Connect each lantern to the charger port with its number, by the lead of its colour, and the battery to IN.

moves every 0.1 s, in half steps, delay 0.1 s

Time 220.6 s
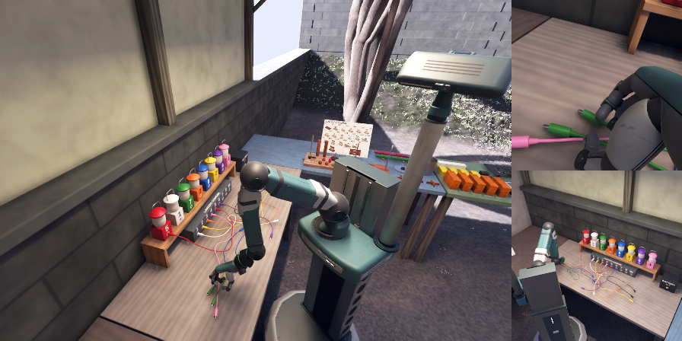C530 R463737409478587455410500544010t517529606i518565607m507543575e498605422

R489512482500496500500
R483520473500494500500
R477528466500494500500
R479532468500494500500
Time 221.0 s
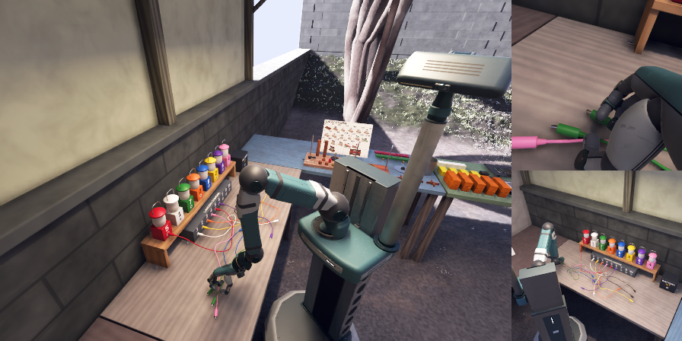C530 R460740405480587454409500541010t517529606i518565607m507543575e497609419

R485532477500494500500
R492526487
R498520496
R500512500
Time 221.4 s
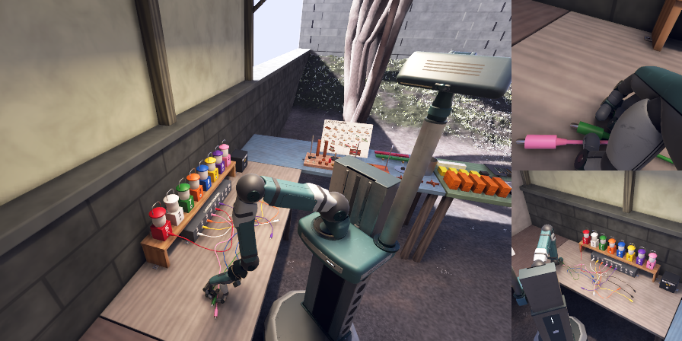C530 R457747400481587454408500538010t517529606i518565607m506543574e495615416

R501512498
Rm500501500
hold
hold
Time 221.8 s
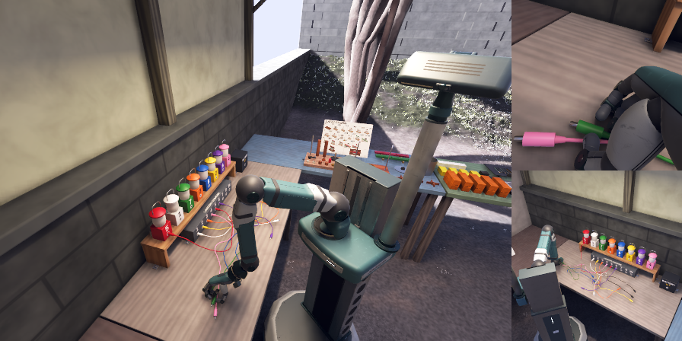C530 R457747401480587455407498538010t517529606i518565607m506543574e495615417

hold
hold
Ri499500500m501501501
hold
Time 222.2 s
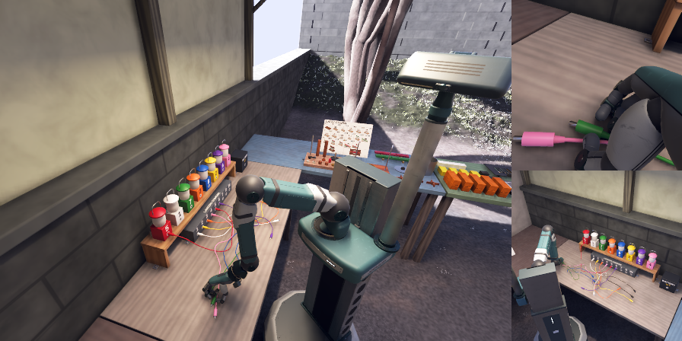C530 R457747401480587455407498537010t517529606i518565607m506543574e495615417

hold
hold
hold
hold
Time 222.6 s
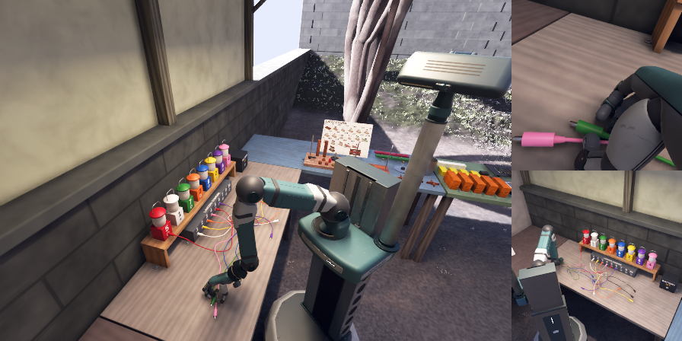C530 R457747401480587455407498537011t517529606i517565608m506544575e495615417

Rt500501500i500499500
Rt500505500i500495500
Rm500499500
Ri501495500
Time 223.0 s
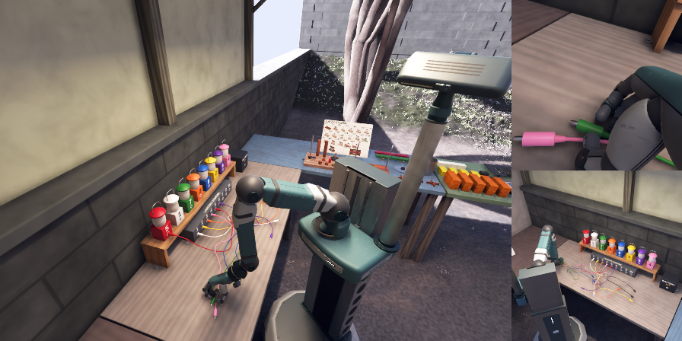C530 R457747401480587455407498537006t518532606i518562608m506544575e495615417

Ri501495500
Ri501495500
Rt500497500i500499500
Rt500503498i500496498m501501498
